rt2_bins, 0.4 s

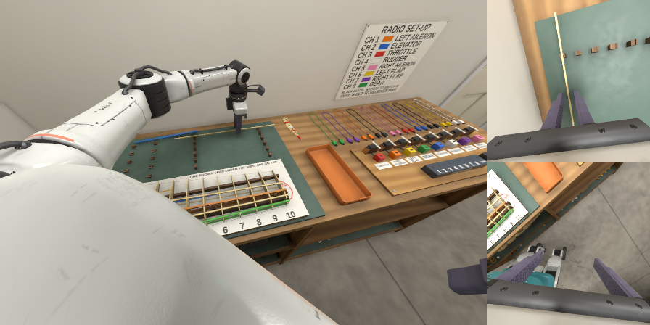R 296 -225 269, 0 0 -100, 0 -100 0, 128. L 629 416 40, 11 13 -98, -67 -72 -17, 26. Base. Head 34 49. Camera 135 44 502, 55 37 -75, 56 -83 0

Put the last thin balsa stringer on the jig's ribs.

0 128 128 128 128 128 128 0 129 128 126 128 128 128 255 128 128 128 128 128
